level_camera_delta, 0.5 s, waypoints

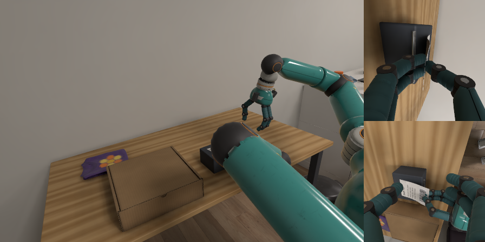R 259 358 773, -20 97 11, 54 21 -82, 66, tips 0 -42 146, 12 41 147, -12 41 147. L 151 462 722, -46 33 82, -16 -94 29, 0, tips 0 7 145, 12 -5 146, -12 -6 145. Base. Camera 1362, -3 39 92, 100 9 0

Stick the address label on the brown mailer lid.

R500500500500500500499t500500500i500500500m500500500 L500497501497500499501t500490496i500509496m500505498 B500500500
